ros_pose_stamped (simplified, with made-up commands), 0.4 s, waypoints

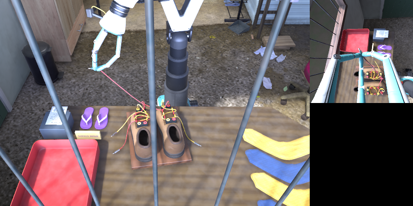R 517 -415 1231, 22 -48 -85, -78 45 -45, 1, tips 0 -5 199, 8 5 199, -5 3 199. Base. Camera 1298 -304 1835, -69 8 -72, 14 99 -2
pose: {position: {x: 0.5168, y: -0.4148, z: 1.2310}, orientation: {x: 0.450, y: -0.850, z: 0.273, w: 0.018}}
gripper: {position: 0.0008}
thumb: {thumb_x: 0.0000, thumb_y: -0.0048, thumb_z: 0.1987}
index: {index_x: 0.0083, index_y: 0.0049, index_z: 0.1988}
middle: {middle_x: -0.0055, middle_y: 0.0026, middle_z: 0.1987}
base: {forward: 0.0000, left: 0.0000, turn_left: 0.000}

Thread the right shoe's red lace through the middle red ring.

pose: {position: {x: 0.4794, y: -0.4150, z: 1.2201}, orientation: {x: 0.495, y: -0.839, z: 0.226, w: 0.025}}
gripper: {position: 0.0000}
thumb: {thumb_x: 0.0000, thumb_y: 0.0005, thumb_z: 0.1970}
index: {index_x: 0.0008, index_y: 0.0005, index_z: 0.1961}
middle: {middle_x: 0.0011, middle_y: -0.0010, middle_z: 0.1960}
